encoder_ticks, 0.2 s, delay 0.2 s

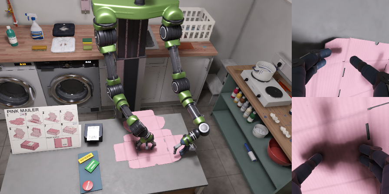R joints -12 18 76 36 -77 112, 584 -50 19, 0 -1 -100, -23 -97 1, 69, tips 0 -43 145, 12 43 147, -12 43 147. L joints 8 36 44 65 -87 75, 684 147 51, 11 -42 -90, 4 -91 42, 39, tips 0 26 146, 12 -25 147, -12 -35 149. Torso joints 709. Base. Camera 1364 -410 1354, -66 27 -70, 28 95 9
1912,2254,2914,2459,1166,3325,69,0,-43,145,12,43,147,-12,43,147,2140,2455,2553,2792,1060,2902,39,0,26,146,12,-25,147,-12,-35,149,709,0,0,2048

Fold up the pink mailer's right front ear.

1913,2255,2900,2462,1175,3317,72,0,-46,146,12,43,147,-12,41,147,2106,2490,2542,2817,1017,2970,30,0,27,145,12,-25,146,-12,-15,144,708,0,0,2048
